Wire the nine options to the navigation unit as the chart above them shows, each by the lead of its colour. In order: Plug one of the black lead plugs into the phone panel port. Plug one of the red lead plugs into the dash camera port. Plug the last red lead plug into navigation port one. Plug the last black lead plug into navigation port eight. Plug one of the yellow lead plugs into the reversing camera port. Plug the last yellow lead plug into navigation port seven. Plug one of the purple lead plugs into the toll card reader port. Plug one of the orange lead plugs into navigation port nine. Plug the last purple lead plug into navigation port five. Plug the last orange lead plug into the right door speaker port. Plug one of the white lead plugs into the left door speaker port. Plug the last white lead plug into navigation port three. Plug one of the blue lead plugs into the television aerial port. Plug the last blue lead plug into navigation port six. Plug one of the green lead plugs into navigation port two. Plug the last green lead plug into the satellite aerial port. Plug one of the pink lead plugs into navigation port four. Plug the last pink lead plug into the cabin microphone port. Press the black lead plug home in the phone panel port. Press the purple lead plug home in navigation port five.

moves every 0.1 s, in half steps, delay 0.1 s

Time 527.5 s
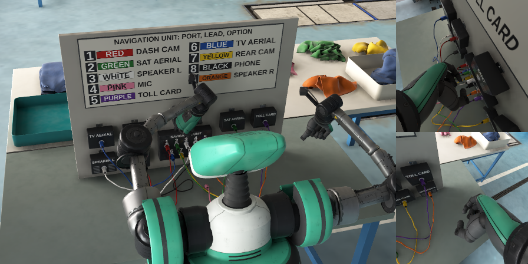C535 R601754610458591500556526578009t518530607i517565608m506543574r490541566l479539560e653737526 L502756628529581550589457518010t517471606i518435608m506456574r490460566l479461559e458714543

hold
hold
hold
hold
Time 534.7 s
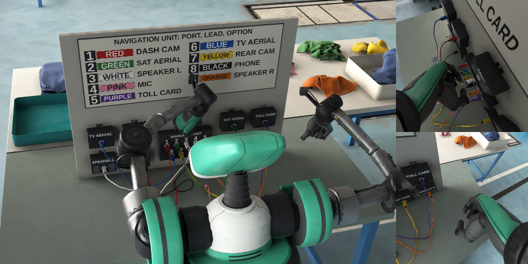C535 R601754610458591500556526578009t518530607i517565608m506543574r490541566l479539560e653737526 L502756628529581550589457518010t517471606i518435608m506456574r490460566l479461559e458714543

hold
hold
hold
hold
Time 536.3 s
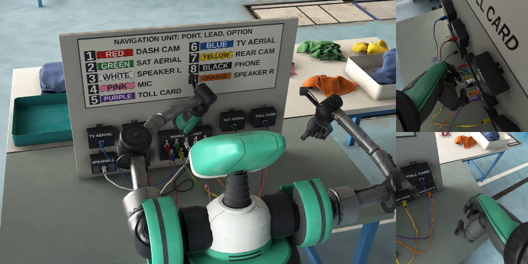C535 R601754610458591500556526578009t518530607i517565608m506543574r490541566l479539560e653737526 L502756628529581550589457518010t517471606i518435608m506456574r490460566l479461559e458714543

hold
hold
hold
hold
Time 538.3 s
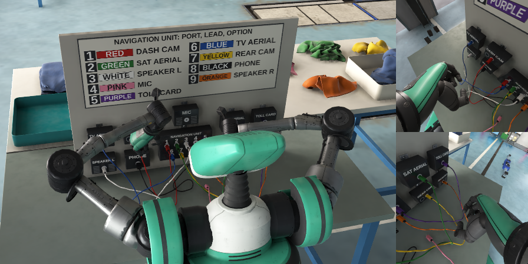C535 R539769600478594527591510540013t518527607i517567608m506543574r490541566l479539560e612708565 L463749587531587537595470491010t517471606i518435608m506456574r490460566l479461559e416712509

R403542486502534490500e342478514 L386510446495522503500
R432564499503544488500e361514512 L386510446497522505500
R460580511502538490500 L387510449497524505500
R479588519501524494500 L391510450497524505500
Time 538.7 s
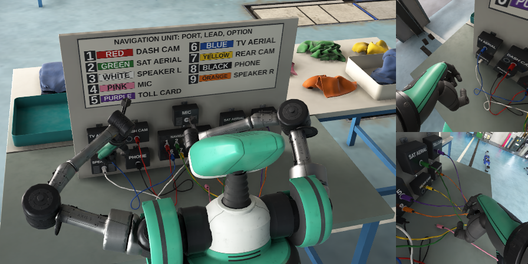C535 R521780598494595532599502514013t518527607i517567608m506543574r490541566l479539560e579705569 L439751575535589530593471476010t517471606i518435608m506456574r490460566l479461559e405722486

R488592522500510498500e463564517 L395510451497522505500e495532447
R492588523e477562517 L401508452497522505500e500542428
R497574520 L420508459499518504500
R499560514 L441506471500512502500
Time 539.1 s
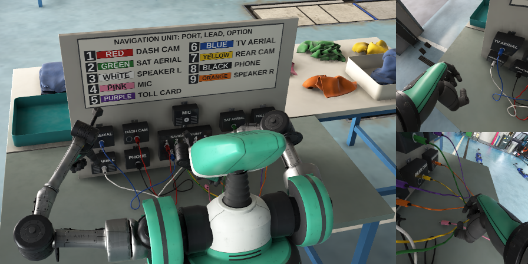C535 R519799603499595532600499506013t518527607i517567608m506543574r490541566l479539560e568717572 L417753565536591522588474462010t517471606i518435608m506456574r490460566l479461559e404732467

R498530510 L470498486500506502500
L491500496
hold
hold
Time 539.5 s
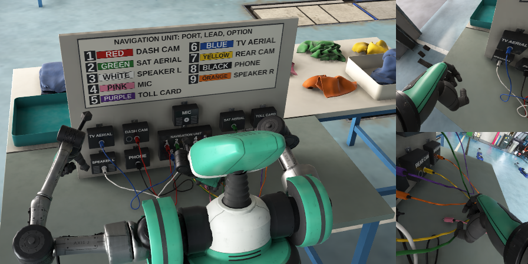C535 R518805604498594533600500507013t518527607i517567608m506543574r490541566l479539560e566723573 L412753562537591520587474458010t517471606i518435608m506456574r490460566l479461559e404735462

hold
hold
R500510508500492500500
R499520518502486500500
R498528522502482500500
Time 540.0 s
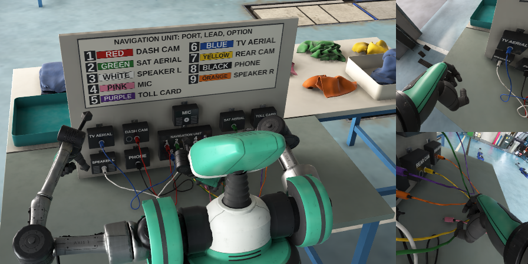C535 R518806605497594533600500509013t518527607i517567608m506543574r490541566l479539560e566723573 L412754562536591520587474458010t517471606i518435608m506456574r490460566l479461559e404735462

R497530520502484500500e507524506
R499530512502490500500e511530507
R499530504e503530505
R500528500
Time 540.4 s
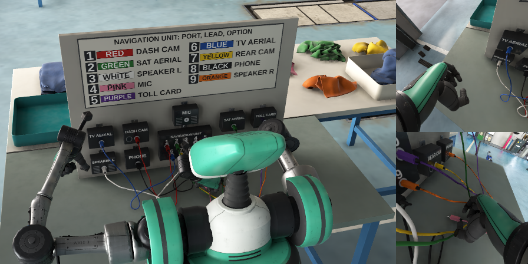C535 R517812609493594533598500519014t518527607i517567608m506543574r490541566l479539560e567727574 L412754562536591520587474458010t517471606i518435608m506456574r490460566l479461559e404735462

R500526498t499499500
R500516500
hold
hold
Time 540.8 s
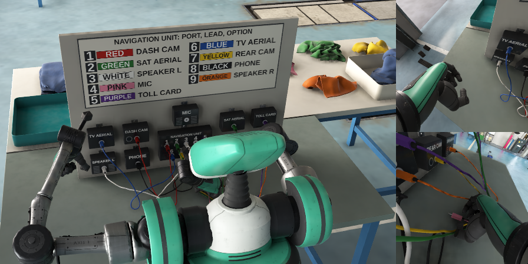C535 R517817609493594534598500519014t517526607i517567608m506543574r490541566l479539560e566731574 L412754562536591520587474458010t517471606i518435608m506456574r490460566l479461559e404735462

hold
hold
hold
hold
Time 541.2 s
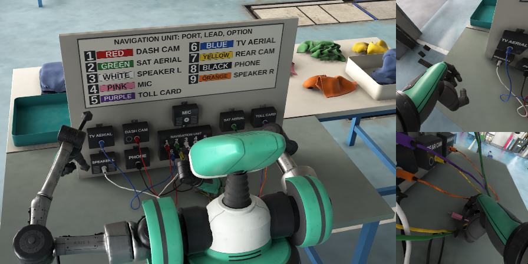C535 R517817609493594534598500519014t517526607i517567608m506543574r490541566l479539560e566731574 L412754562536591520587474458010t517471606i518435608m506456574r490460566l479461559e404735462

hold
hold
Rt499501500
hold
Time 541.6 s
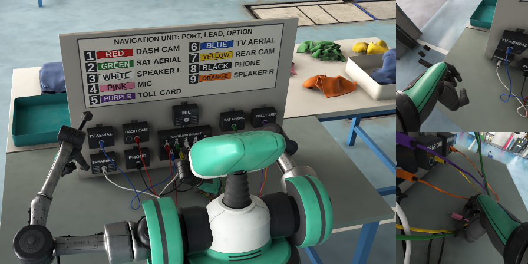C535 R517817609493594534598500519014t517526607i517567608m506543574r490541566l479539560e566731574 L412754562536591520587474458010t517471606i518435608m506456574r490460566l479461559e404735462

hold
Rt500500499
Rt500500499
hold
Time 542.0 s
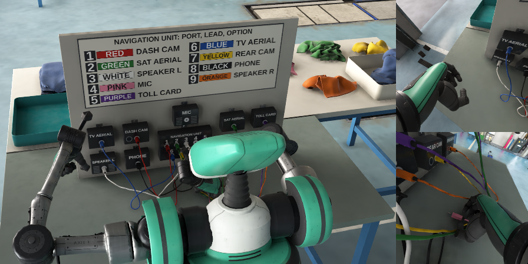C535 R517817609493594534598500519014t517527606i517567608m506543574r490541566l479539560e566731574 L412754562536591520587474458010t517471606i518435608m506456574r490460566l479461559e404735462

hold
R499508504500496500500
R496514507t500502501i500497500e504516501
R497510505500496500500t500504501i500495500e506516501
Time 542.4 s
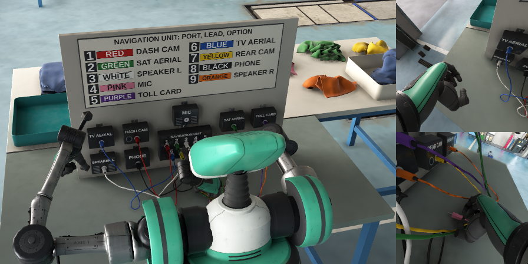C535 R517818609493594534598500521014t517526606i517567608m506543574r490541566l479539560e566731574 L412754562536591520587474458010t517471606i518435608m506456574r490460566l479461559e404735462

Rt500504501i500495500
R501504502i500495500
Rt500503500i501495500
Rt500503500i501495500
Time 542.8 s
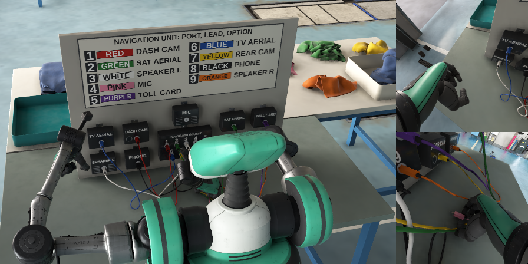C535 R516819610492594533597500522008t518530606i518562608m506543574r490541566l479539560e567733574 L412753562536591520587474458010t517471606i518435608m506456574r490460566l479461559e404735462

Rt500503500i501495500
Rt499504500
Rt500507497i501493496m500500499r500500499l500500499
R502504500t501515492i503485490m500500497r500500497l500500497
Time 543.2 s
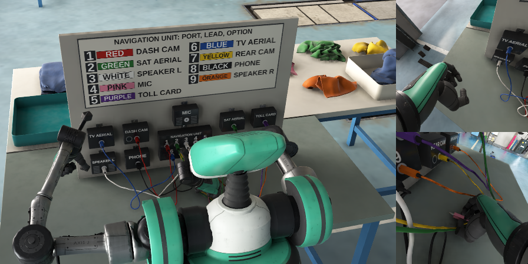C535 R517819610492594534597500522004t518531607i519558609m506543574r490541566l479539560e567733574 L412754562536591520587474458010t517471606i518435608m506456574r490460566l479461559e404735462

Rt502521488i504480486l501500497
Ri504481488m500500497r500500497
Rt502519490i504482489m500500497r500500497l501501497
Rt502520488i504482488m500500497
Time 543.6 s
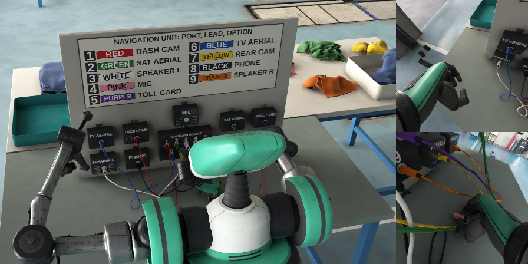C535 R517819610492594534597500522001t518533606i519556607m506543571r490540563l479539557e567733574 L412754562536591520587474458010t517471606i518435608m506456574r490460566l479461559e404735462

Rt502521488i504481488m500500497r500500497l500500498
R502502500m500500497r500501497l500500498
R502486500
R502470500t502521487i504480487m500500497r500501497l500501498
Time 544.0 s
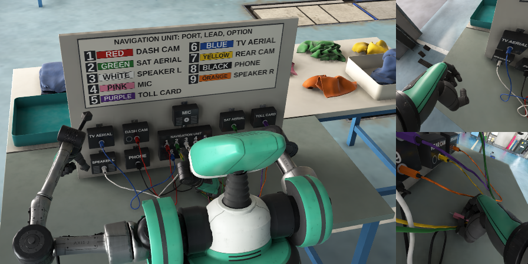C535 R517819610492594534597500522001t518534606i519556608m506543567r490541559l479539554e567733574 L412754562536591520587474458010t517471606i518435608m506456574r490460566l479461559e404735462

R502456500
R500450498
R500454500t501518490i503483489m500501498r500501499l500501499
R500462500t501513493i503486492r500501498l500501498
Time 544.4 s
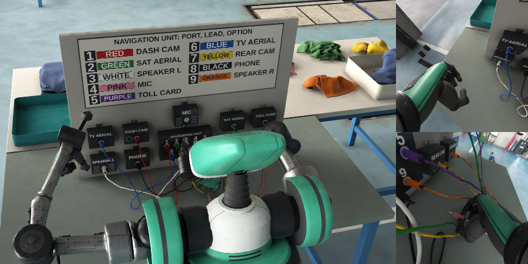C535 R517811610492594533597500522001t518534607i519556609m506543564r490541557l478540552e569729574 L412753562536591520587474458010t517471606i518435608m506456574r490460566l479461559e404735462

R502478500t500511494i502489493
Rm500501499r499501499l500501499
R500498500m500501500l500501500
hold
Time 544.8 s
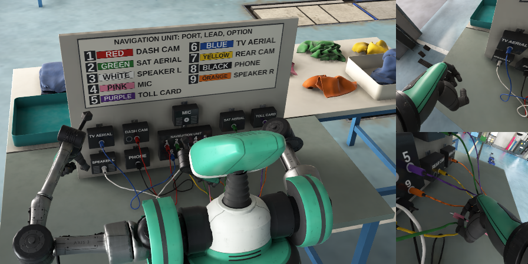C535 R517806610492594533598500522002t518534607i519556609m506545562r490542555l478542550e570726574 L412754562536591520587474458010t517471606i518435608m506456574r490460566l479461559e404735462

hold
hold
hold
hold
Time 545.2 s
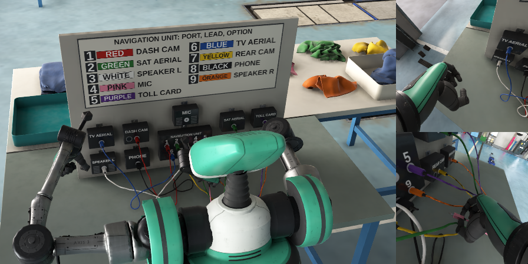C535 R517805610492594534597500522002t518534607i519556609m506545562r489543555l478542550e570726574 L412754562536591520587474458010t517471606i518435608m506456574r490460566l479461559e404735462

hold
hold
hold
hold
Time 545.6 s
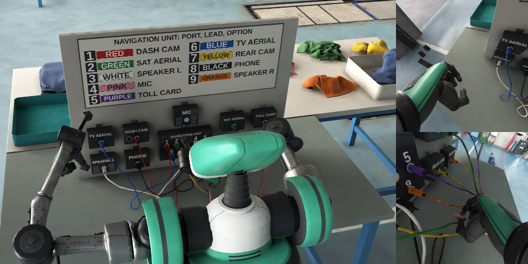C535 R517806610492594534597500522002t518534607i519556609m506545562r489543555l478542550e570726574 L412754562536591520587474458010t517471606i518435608m506456574r490460566l479461559e404735462

hold
hold
hold
hold
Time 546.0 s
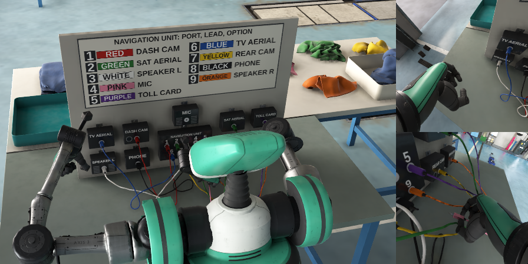C535 R517806610492594534597500522002t518534607i519556609m506545562r489543555l478542550e570726574 L412754562536591520587474458010t517471606i518435608m506456574r490460566l479461559e404735462

hold
R501474494498500510500
R502450490495500519500
R505434489494498525500t501512494i502487493
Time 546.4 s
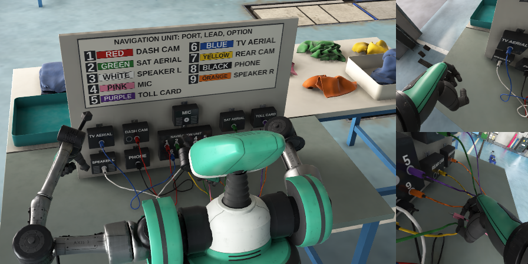C535 R517802609488594533597505522002t518534607i519556609m506545562r489543555l478542550e571725574 L412754562537591520587474458010t517471606i518435608m506456574r490460566l479461559e404735462

R505434487493498527500t501514492i502486491
R502440492492498531500t501512494i503488493
R499452498492498533500t501513493i503487492
R497466505491498537500t501515491i503485490
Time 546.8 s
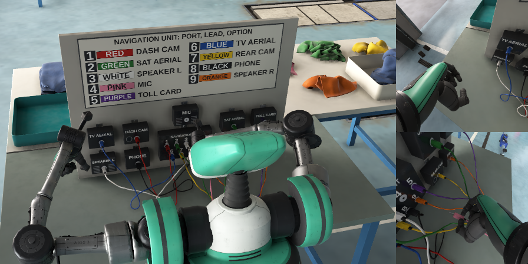C535 R516789607468591528594526523002t518534607i518556609m506545562r489543555l478542550e585718574 L412753562537591520587474458010t517471606i518435608m506456574r490460566l479461559e404735462

R495476511490498539500
R495484513490498541500t502516491i504484489
R493486513490498541500i503484490
R493488513490498541500t501512494i502487492
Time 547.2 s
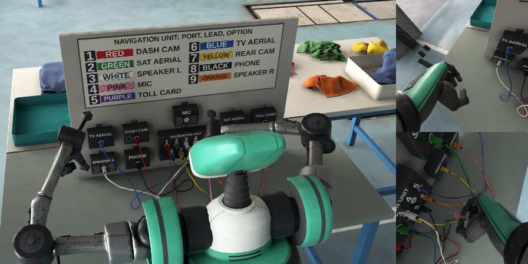C535 R514784609443580521582553521002t518534607i518556609m506545562r489543555l478542550e598720573 L412754562537591520587474458010t517471606i518435608m506456574r490460566l479461559e404735462

R491488512490498541500t501514493i503486491e550518488
R489492518490498541500t501516491i503484489
R487494526491498537500t501514492i502486490
R487508542493500527500t502516491i503484489
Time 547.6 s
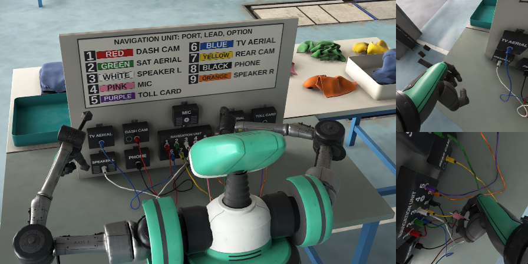C535 R511781612423561515563576517002t518534607i519556609m506545562r489543555l478542550e609724571 L412753562536591520587474458010t517471606i518435608m506456574r490460566l479461559e404735462

R484520556496500516500i502484490
R483524558t501512493i502488492
R488522548t501514493i502486491
R493512527t501516491i503484489
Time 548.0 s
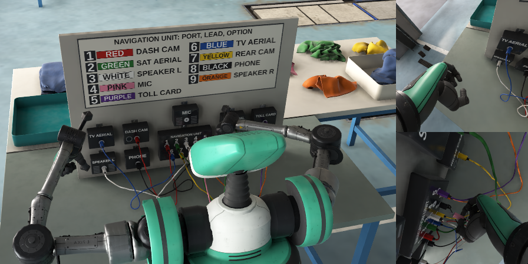C535 R508785623417554513556582514002t518534607i518556609m506545562r489543555l478542550e607730572 L412754562536591520587474458010t517471606i518435608m506456574r490460566l479461559e404735462

R498504510i503485490
Ri503484489
Rt502518489i503482487
Rt501514492i502486491m500500499r500501500
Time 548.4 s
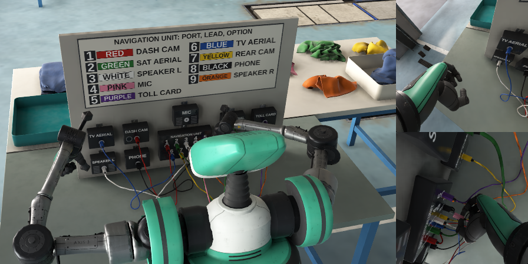C535 R507786625417554514556582515002t518534607i518556609m506545562r489543555l478542550e605731573 L412753562536591520587474458010t517471606i518435608m506456574r490460566l479461559e404735462

Rt501511494i503488493
hold
Rm500500501
hold
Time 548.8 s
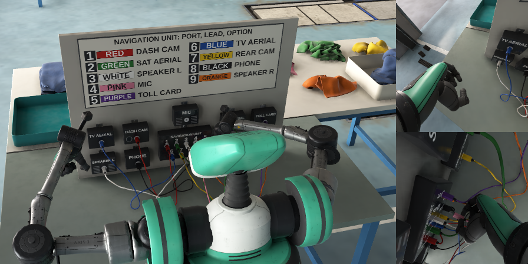C535 R507786625417554514556582515002t518534607i518556609m506545562r490544555l478542550e605731573 L412754562536591520587474458010t517471606i518435608m506456574r490460566l479461559e404735462

hold
hold
hold
hold
